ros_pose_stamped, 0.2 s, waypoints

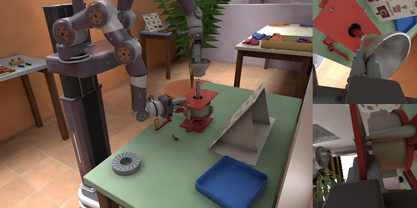R 455 47 143, 61 79 0, 0 0 -100, 12. L 477 165 311, 25 -46 -85, 41 -75 52, 8. Base. Camera 804 -874 622, -43 79 -44, 89 46 -4
right_pose: {position: {x: 0.4554, y: 0.0467, z: 0.1428}, orientation: {x: -0.668, y: 0.228, z: -0.230, w: 0.670}}
right_gripper: {position: 0.0123}
left_pose: {position: {x: 0.4769, y: 0.1650, z: 0.3113}, orientation: {x: 0.932, y: 0.240, z: 0.066, w: 0.264}}
left_gripper: {position: 0.0076}
base: {forward: 0.0000, left: 0.0000, turn_left: 0.000}

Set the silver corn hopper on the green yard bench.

right_pose: {position: {x: 0.4548, y: 0.0469, z: 0.1577}, orientation: {x: -0.662, y: 0.225, z: -0.233, w: 0.676}}
right_gripper: {position: 0.0003}
left_pose: {position: {x: 0.4618, y: 0.2041, z: 0.2965}, orientation: {x: 0.922, y: 0.277, z: 0.076, w: 0.261}}
left_gripper: {position: 0.0005}
base: {forward: 0.0001, left: -0.0001, turn_left: 0.000}
